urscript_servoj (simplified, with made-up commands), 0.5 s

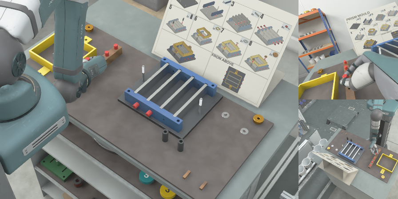R joints -22 80 124 -90 70, 458 199 87, 39 76 -52, 89 -45 0, 1, tips 16 35 125, 16 59 125, 7 45 63. Torso joints 876. Base. Camera -243 -623 1079, 52 42 -74, 63 -78 0
servoj([-0.3806, 1.3975, 2.1651, -1.5672, 1.2217])
rq_move(251)
set_thumb([0.016, 0.035, 0.125])
set_index([0.016, 0.059, 0.125])
set_middle([0.007, 0.045, 0.063])
set_torso([0.876])
set_base([0.000, 0.000, 0.0000])

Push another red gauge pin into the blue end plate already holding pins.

servoj([-0.3557, 1.3529, 2.2129, -1.5430, 1.0864])
rq_move(255)
set_thumb([0.016, 0.043, 0.123])
set_index([0.017, 0.051, 0.123])
